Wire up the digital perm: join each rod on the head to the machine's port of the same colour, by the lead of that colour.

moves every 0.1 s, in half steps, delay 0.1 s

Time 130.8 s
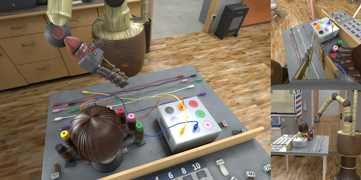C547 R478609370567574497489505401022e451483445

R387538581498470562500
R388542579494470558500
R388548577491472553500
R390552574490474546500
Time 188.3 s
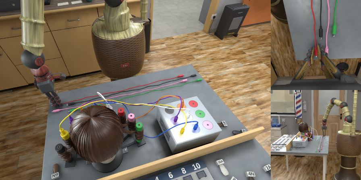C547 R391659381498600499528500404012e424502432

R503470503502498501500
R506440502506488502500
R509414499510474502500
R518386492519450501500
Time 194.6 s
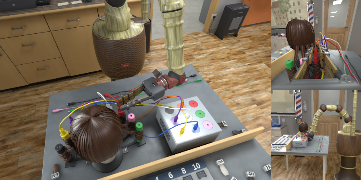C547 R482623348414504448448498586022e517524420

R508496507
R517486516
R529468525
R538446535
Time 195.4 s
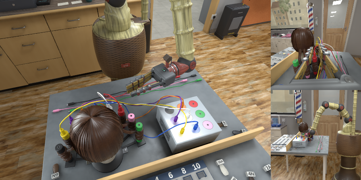C547 R493610358414507449449498586022e522511431

R585488598537522463500
R586506600545526449500
R586520602550526436500
R586532602547524426500
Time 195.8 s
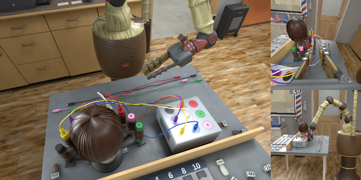C547 R511607377414538466459488590022e523496446

R583540603542522418500
R583548603533520414500
R582552601521520416500
R577558596512518423500
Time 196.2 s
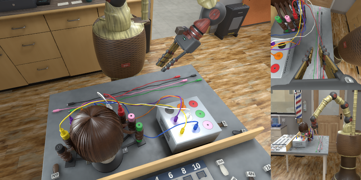C547 R529615399446584494464483592022e513482455

R572562592506516431500
R565562583501514444500
R557558571499510461500
R544552557498508473500
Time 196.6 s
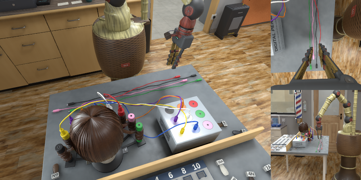C547 R545628418490599502469495595022e505476463

R533546541500504485500
R521538528
R514528519
R506516511
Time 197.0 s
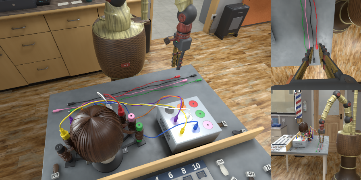C547 R553639427501600501472500596022e509480463

R501508507
hold
hold
hold
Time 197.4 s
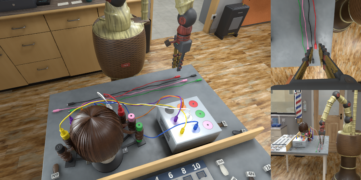C547 R554641428502600501472500596022e511481463

hold
R498510499
R498528499e524520479
R498548499e536534471
R498558499498498499500e538542470
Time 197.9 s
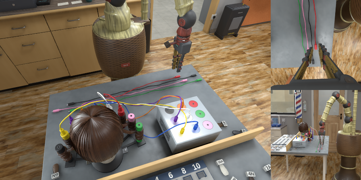C547 R554644428502600501472500596022e513483461

R497554501e533542472
R497540501e526534478
R497524501e519524484
R497516501501500498478
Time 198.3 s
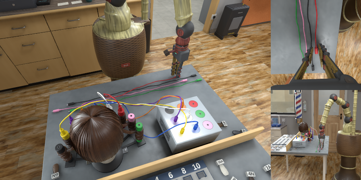C547 R554656428502600501471500596022e519490456

R500508500
hold
R497502503
hold
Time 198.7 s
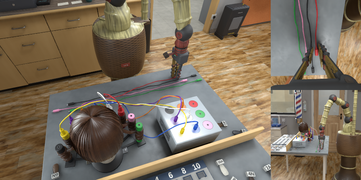C547 R554658427503600501471500596020e520492454

R497500503
hold
hold
hold
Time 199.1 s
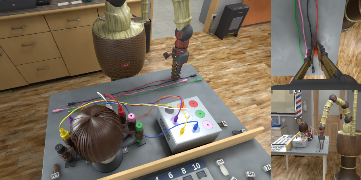C547 R554658427503600500471500596013e520492454

R496490505
R497476503501498503500
R500446496501494507500
R504418484504488512500
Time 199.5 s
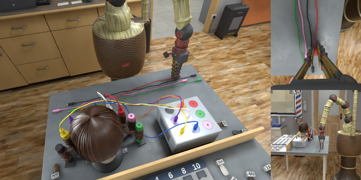C547 R554657428502600501471500596012e520491455

R510396465505480526500
R515388443504470543500
R522392420497464561500
R523402406488460573500
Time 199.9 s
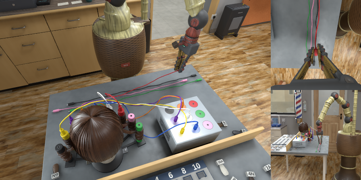C547 R556638421485599503458491590012e518484459

R525416396469462580500
R523428391453464582500
R519444385438468578500
R516458381428472570500
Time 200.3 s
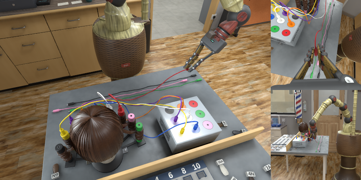C547 R561621399438576478444477580012e537497457

R509482378425476558500
R503504382426478548500
R494526398441482532500
R491538423459486520500
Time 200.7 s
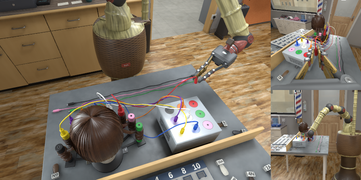C547 R564617374422524442439491579012e553524451

R487538452477492510500
R485534472490496504500
R490520487
R493508495
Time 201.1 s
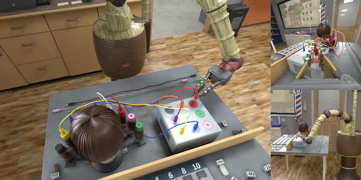C547 R562625362424505435435500576012e556541445

hold
R497498501
hold
hold
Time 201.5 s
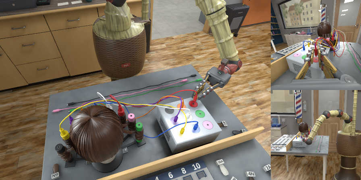C547 R561626362425505435434500576012e556542444

hold
R497496501
R497502501
R496506500
R496512500
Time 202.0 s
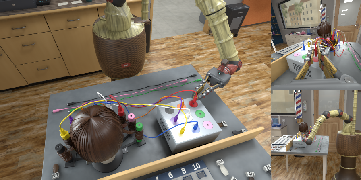C547 R562627361424505435435500576012e556542444

R496514500
R497514501501498503500
R497512501
R497514501500500500500
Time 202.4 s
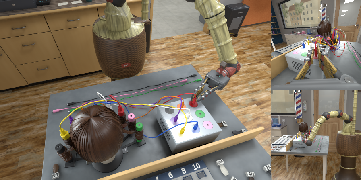C547 R561631361425504434434499575012e556545443

R497518501
R497518501
R497516501
R496514500
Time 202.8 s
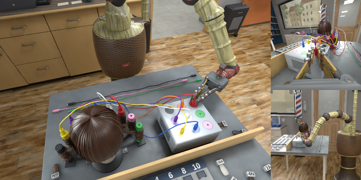C547 R561632361424503435435499576012e557549443

hold
hold
R496506500
R497498501
R497494501
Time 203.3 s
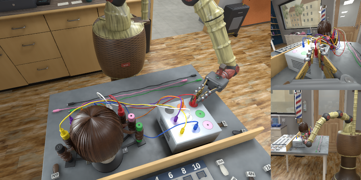C547 R561632361424502435435499576012e557550443

hold
hold
R497494501499498497510
hold
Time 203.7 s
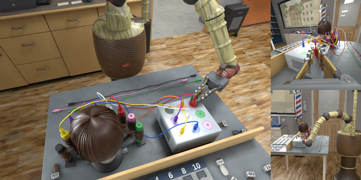C547 R561632361424504435435498576012e557548443

hold
hold
hold
hold
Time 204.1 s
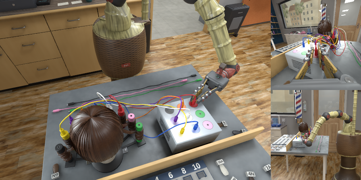C547 R562632361425504434434499575018e556547443

R500496506
R508494512
R515482521503502499500
R522464531509504495500
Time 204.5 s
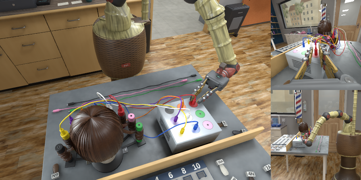C547 R562632362425504434434499575022e557547444

R525442545521506485500
R522422563536512471500
R518426583550518458500
R520448605562522443500
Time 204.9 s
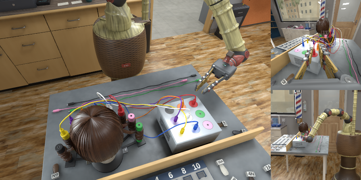C547 R568622371423521439437495578022e556531450

R521480619566526430500
R521506623561530419500
R519532622550532415500
R516548623540536413500
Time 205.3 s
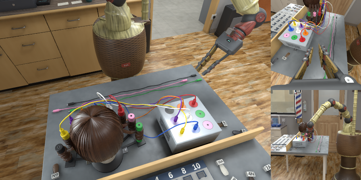C547 R572617394439574471447488584022e541501457

R516558619529536419500
R514562607518534430500
R513562590510528448500
R509558567505520466500
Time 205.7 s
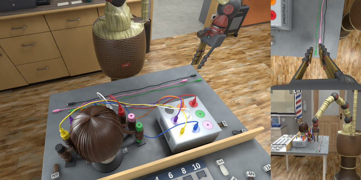C547 R576629418486599498463497593022e524485462

R506548544503510482500
R502538527501504492500
R500524515502502496500
R496512509
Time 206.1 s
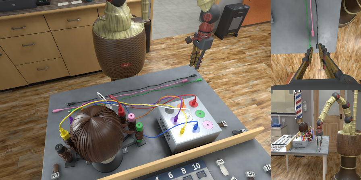C547 R578639428502600500472501596022e523486464

hold
R497496503
hold
hold
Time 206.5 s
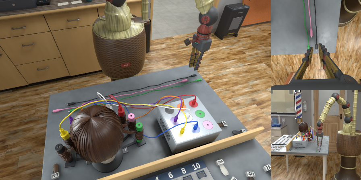C547 R578641429503600500472500596022e523487463

hold
R499512502
R498528504
R500548504500502500500
R500558504500504500500
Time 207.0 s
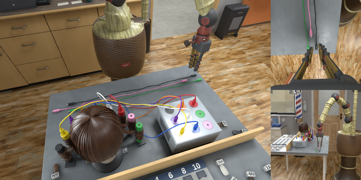C547 R578644429503600500472500596022e525489463

R500554504
R498542504
R499524502
R497516503500500500478
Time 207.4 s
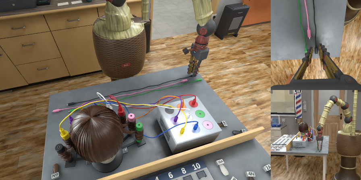C547 R579656430502600501474500597022e531496459

R497506501
R497504501
hold
hold
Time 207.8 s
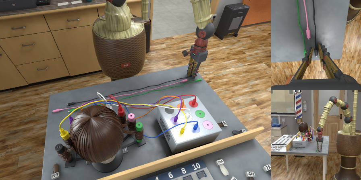C547 R579659430502600501474500597022e532498459

hold
hold
hold
hold
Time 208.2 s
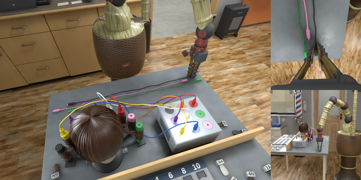C547 R579659430502600501474500597012e532498459

R497486501
R496472500500504500500
R492446493506514502500
R488422482514530503500
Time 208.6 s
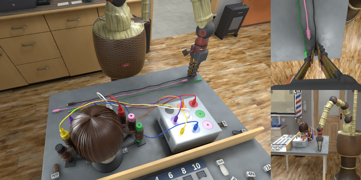C547 R579657430502600501475500597012e531496459

R480404464525554508500
R471402449534574512500
R467412439542586513500
R462426435545592512500
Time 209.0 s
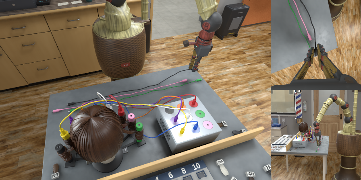C547 R575639423500599516510484598012e522489455

R459438436547594511500
R459444438548594509500
R458450439552594506500
R456456439551594502500
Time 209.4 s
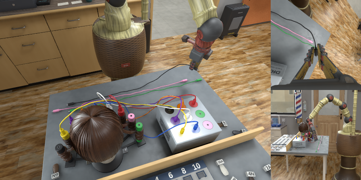C547 R567626410513589543568460561012e512490441

R456460439553592498500
R456462439552592493500
R455466441554592490500
R453470442554592485500
